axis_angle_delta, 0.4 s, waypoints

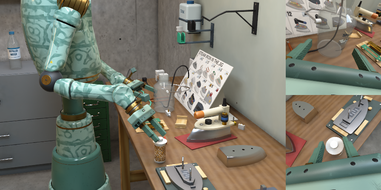R 281 -531 109, 56 -50 -66, -67 -74 1, 50. L 401 38 77, 72 -64 -27, -66 -75 0, 110. Base. Camera -76 -1739 691, 23 92 -32, 97 -24 -2

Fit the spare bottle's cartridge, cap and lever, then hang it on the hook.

right position: 0.2 -0.1 -0.2; rotation: -0.26 0.96 -0.07 0.1; gripper: 1.0
left position: 0.0 0.0 0.0
